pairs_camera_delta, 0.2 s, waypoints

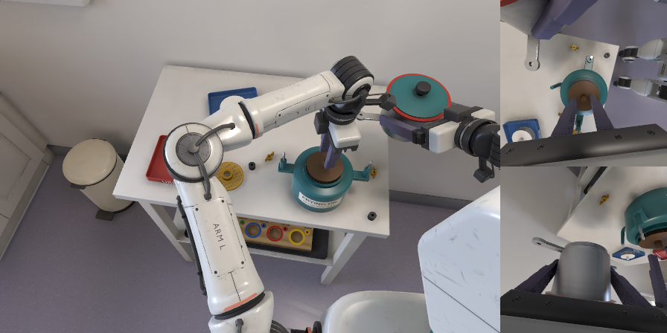R 365 -126 806, -28 -38 88, -93 34 -15, 114. L 184 -25 827, 5 49 87, 16 86 -49, 34. Base. Camera 890, -5 -49 -87

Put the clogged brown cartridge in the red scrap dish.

R: position x=+0 y=+0 z=-1 rotation rx=-0.4 ry=+0.2 rz=+0.0 grip=-10 | L: position x=+1 y=+11 z=+19 rotation rx=+0.0 ry=+0.1 rz=+0.0 | base forward=+0 left=+0 turn_left=+0.0
